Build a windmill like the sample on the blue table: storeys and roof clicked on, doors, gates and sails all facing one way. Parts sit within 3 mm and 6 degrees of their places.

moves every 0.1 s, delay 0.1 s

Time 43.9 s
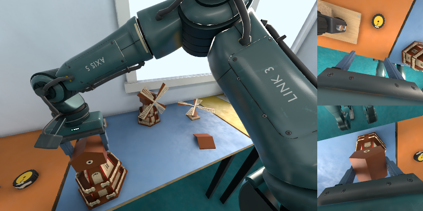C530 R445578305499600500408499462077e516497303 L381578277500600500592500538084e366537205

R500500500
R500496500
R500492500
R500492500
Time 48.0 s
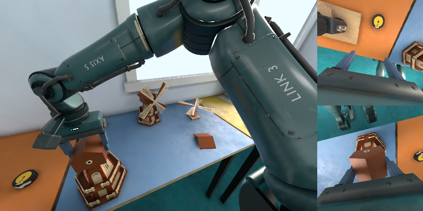C530 R445577304499600500408499462084e516496301 L381577277500600500592500538084e366537204

hold
R500498500 L500501500500500500503
R500489500 L503501501499497498500
R500477500 L508501502498493496500
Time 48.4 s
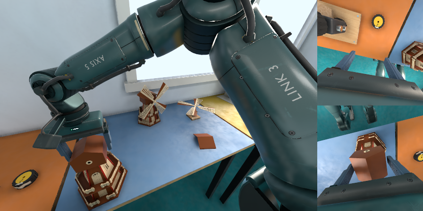C530 R445577304499600500408499462095e517495301 L381578277500600500592500539087e366537205

R500464500 L512501504498489494500
R502456501500500500504 L514501505497487493500
R514460506500501500500 L516500506497485492500
R529471512500503500500 L517500506497484492500
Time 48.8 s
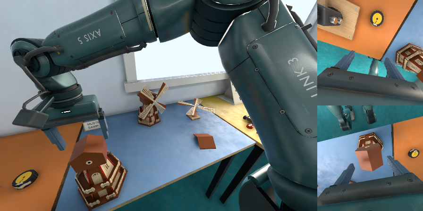C530 R446561304499600500407499462099e522491299 L387578279510599497584493554087e366535208

R540492516500504500500 L518501506496484491500
R545511519500504499500 L518501506496484491500
R547521520500504499500e539498509 L517500507497484491500e501496504
R547522519500504500500e539500507 L517500506497484491500
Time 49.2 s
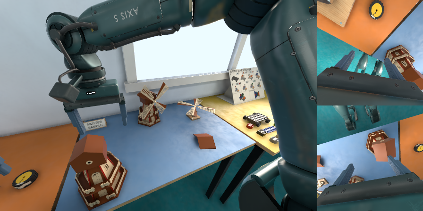C530 R464559312499600500406499467099e539488302 L394578281524597496567487573087e366534211

R547522518500504500500e541507513 L517500506497484492500
R547522520500504499500e544516518 L517501507497484492500
R547522520500504499500e545523520 L517500508497484491500
R547522519500504499500e547527518 L517500507496484491500
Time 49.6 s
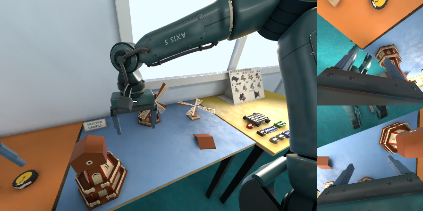C530 R484569320499600500404499473099e559495309 L402578284536593498545484588087e366534212

R546521519500504500500e547529514 L517499507496484491500
R547522519500504499500e547535511 L517500507497484491500
R547522519500504499500e547540508 L517500507497484491500
R546521519500504499500e546541503 L517500507497484491500
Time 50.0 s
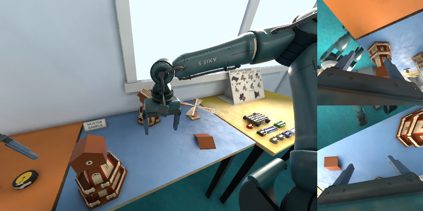C530 R505578329499600500402499479099e580510314 L409578287548587504520484597087e366535212

R546521519500504500500e543541497 L517499508497484492500
R546522519500504500500e541541492 L516500508497484492500
R547522519500504499500e537537488 L517501508496484491500
R546521519500504499500e532534485 L517501509496484491500
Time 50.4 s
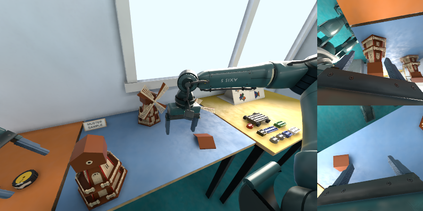C530 R525587337499600500401499485099e598527311 L417577291557581513494489599087e366536211

R546521520500504500500e529532482 L518503509497485491500
R546521519500504500500e524526481 L519504509497485492500
R543520518500503499500 L520507509497486493500
R538518516500503499500 L521510510498489494500
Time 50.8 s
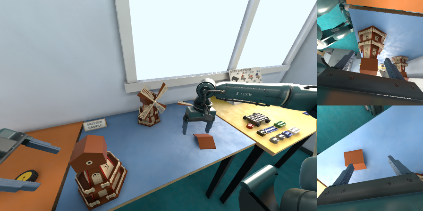C530 R545597346499600500400499491099e609539303 L425579295563575522470496595087e366537212

R529514512 L522517511499493496500
R521509508501502500500 L523522510500496498500
R510504505 L520520508
R503501502 L513515506
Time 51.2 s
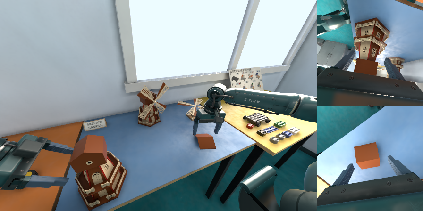C530 R557602350499600500400499494099e612543299 L435587299564572527461500592087e366537218

R500500500500500499500 L507509503
hold
hold
hold
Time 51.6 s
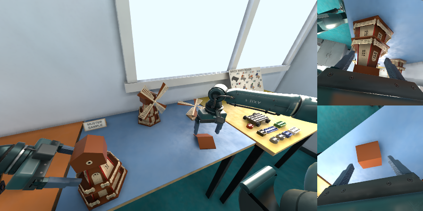C530 R557602350500600500400500495099e612543299 L437590300564572527461499592087e366537220

L506505501500501500500
L512511503500502500500
L515515504
L514515505
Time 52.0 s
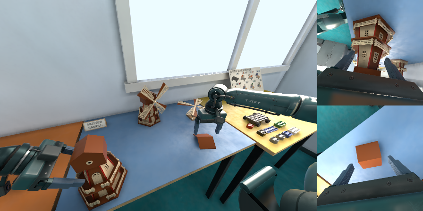C530 R557602350500600500400500495099e612543299 L441593301565572526463500593087e366538225

L512513504e504498516
L510512504
L506508503500500500500
L503506501
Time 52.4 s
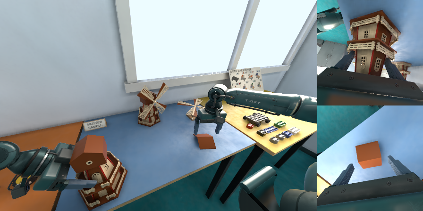C530 R557602350500600500400500495099e612543299 L446598303565572526463500593087e368538230

L501506500499501500500
L501507499
L500507499499500501500
hold
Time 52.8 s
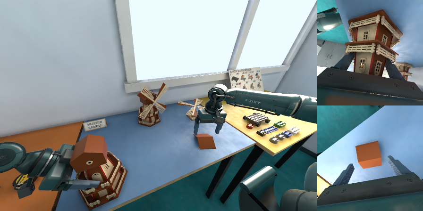C530 R557602350500600500400500495099e612543299 L446600303565572526463500593087e368538231

hold
L500510498498500501500
L500513497
L500516497498501501500
L500518496497501502500
L500520496
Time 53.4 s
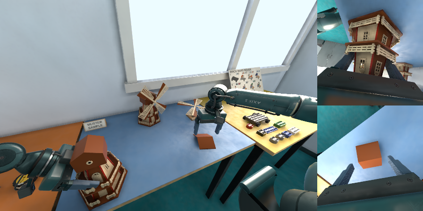C530 R557602351500600500400500495099e612543300 L446600303565571526464500593087e367539231

L501522496496501503500
hold
hold
L500514498498501501500
L499507500499500501500
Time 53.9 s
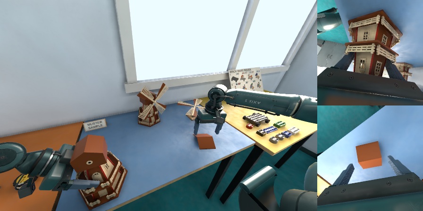C530 R557602351500600500400500495099e612543300 L446600303565571526464500593087e367539231

L498502500499500501500
L496496500500500501500
L490489497
L485482494
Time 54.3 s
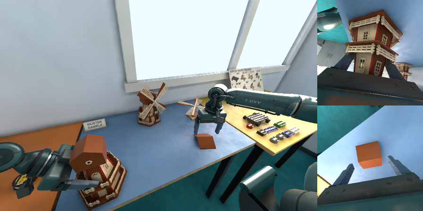C530 R557602350500600500400500495099e612543299 L445598303565571526463500593087e367539228

L479476491
L474472490
L470472488500503502500e498495473
L468476486501507505500
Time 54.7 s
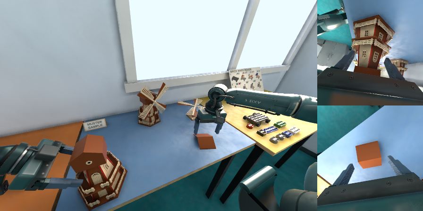C530 R557602350500600500400500495099e612543299 L435587299565572526464499593087e366538217

L467483486502513509500
L467490485502518512500
L469495486502520514500
L470498487503520514500
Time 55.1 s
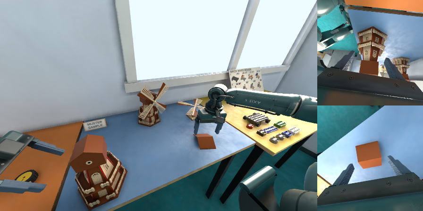C530 R557602350500600500400500495099e612543299 L421581292558580515484493599087e366537212

L470500487503520515500
L470500487503520515500
L471499488503520514500e501494498
L471498488503520514500
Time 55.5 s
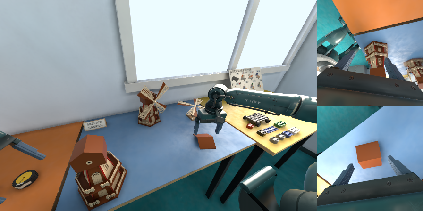C530 R557602350500600500400500495099e612543299 L408580287543590504517488598087e366535212

L470498488503520515500
L469499488503520514500
L469498489503520514500
L470497489503520514500
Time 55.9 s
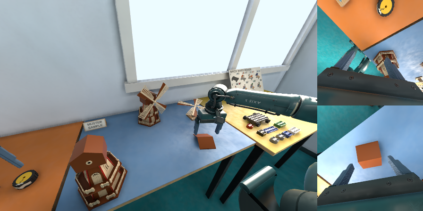C530 R557602350500600500400500495099e612543299 L394579282523597499548490587087e366535209

L473498490503518514500
L476499491502516512500
L481498494501513509500
L487498496501508506500
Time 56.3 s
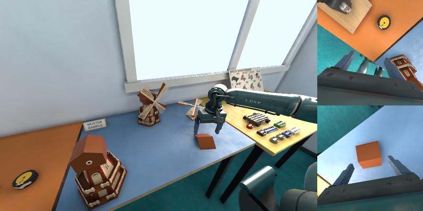C530 R557602350500600500400500495099e612543299 L383578278504600499570498571087e366537205

L494499498501504503500
L498500499
hold
hold
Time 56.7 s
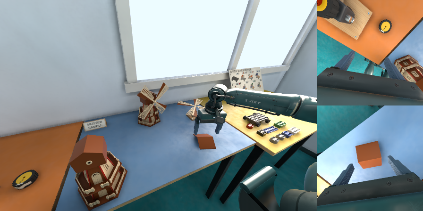C530 R557602350500600500400500495099e612543299 L380578277501600500574500567087e366537204

R501507503
R502514506
R501521505
R500523503
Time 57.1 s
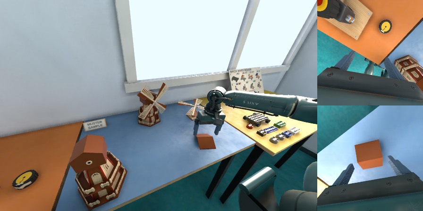C530 R557607352500600500400500495099e611543300 L380578277501600500574500568087e366537204

R500520502
R501514500500500500500e500506501
R500507499 Le501496500
R500502500
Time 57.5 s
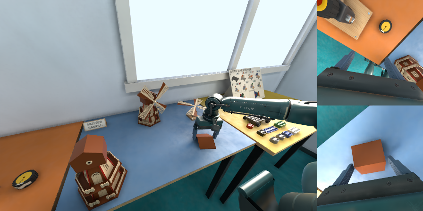C530 R558614352500600500400500495099e611545301 L380578277501600500574500568087e366536204

hold
R500500500500500500470
hold
hold
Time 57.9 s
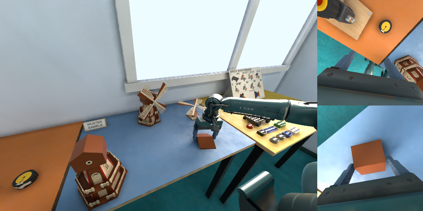C530 R557614352500600500400500495086e611545301 L380578277501600500574500568087e366536204

hold
hold
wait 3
R499490500
R496479499500498500500
